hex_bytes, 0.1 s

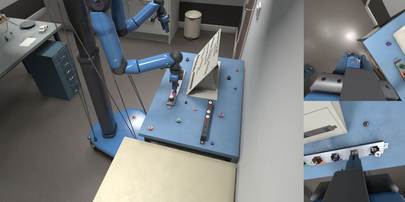R 103 953 1064, 0 100 0, -31 0 -95, 5. L 70 838 1596, 22 97 11, 44 0 -90, 40. Base. Camera 1067, -3 71 71, 100 4 0

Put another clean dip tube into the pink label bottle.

80080180080C8077F2FFF80080080080080080091C800800800
